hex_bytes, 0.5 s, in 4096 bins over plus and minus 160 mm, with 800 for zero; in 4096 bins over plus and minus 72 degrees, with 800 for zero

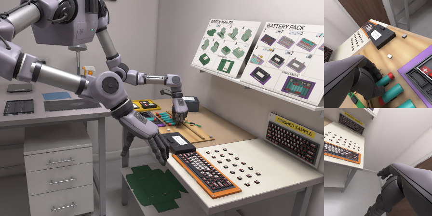R -29 377 696, 0 100 0, 100 0 -10, 96, tips 15 -12 123, 26 105 124, 5 106 125, -16 106 122, -40 102 103. L 112 565 1446, -7 99 14, -38 -15 91, 20, tips 15 -29 125, 22 -64 125, 5 -64 125, -11 -40 66, -27 -38 59. Base. Camera 593, 2 32 95, 100 -6 0

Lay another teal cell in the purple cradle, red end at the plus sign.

8008008008008008000008008008008008008008008008008008008008008008008007F881C800800800D7F7FF7CC8008018357FE80082C800800800800800800800800800800
